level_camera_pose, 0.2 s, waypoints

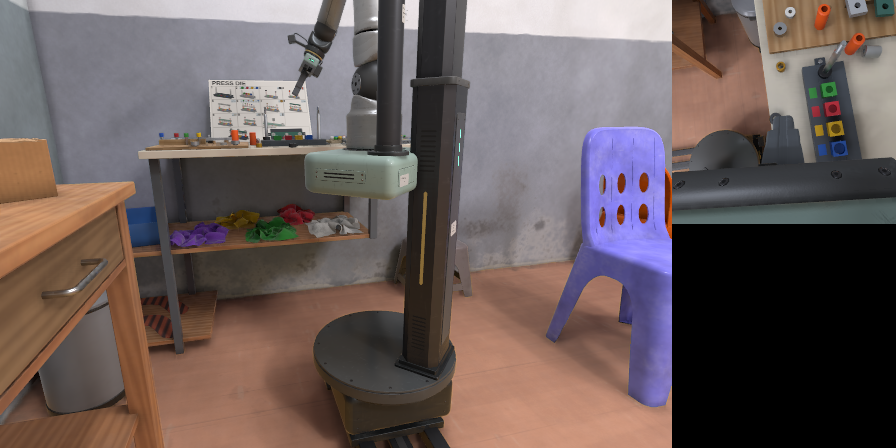R -136 -108 1348, -47 88 -8, -17 0 99, 0. Base. Camera 876, 0 26 97, 100 1 0
R466473587453588492483500599000 B500500500

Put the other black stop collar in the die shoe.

R466474587453588492483500599040
